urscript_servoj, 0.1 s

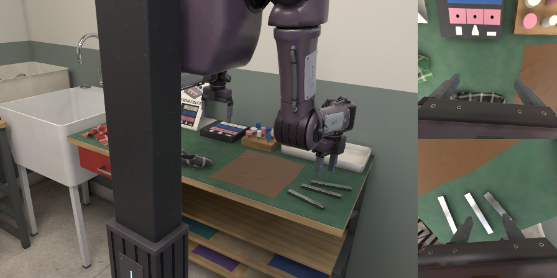R joints 6 3 4 79 -33 -85 -42, 472 -229 891, 0 0 -100, 95 -32 0, 60. L joints 15 1 3 80 0 -95 -3, 530 248 961, 0 0 -100, 0 -100 0, 110. Torso joints 945. Base. Camera -565 -488 1404, 76 53 -38, 58 -81 2
servoj([0.1056, 0.0588, 0.0619, 1.3853, -0.5798, -1.4775, -0.7337]) # right
rq_move(116) # right
servoj([0.2609, 0.0128, 0.0467, 1.3941, 0.0072, -1.6536, -0.0556]) # left
rq_move(0) # left
set_torso([0.945])
set_base([0.000, 0.000, 0.0000])

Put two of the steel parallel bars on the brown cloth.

servoj([0.1382, 0.0820, 0.0613, 1.3385, -0.6486, -1.4480, -0.8187]) # right
rq_move(127) # right
set_base([0.000, 0.000, 0.0002])
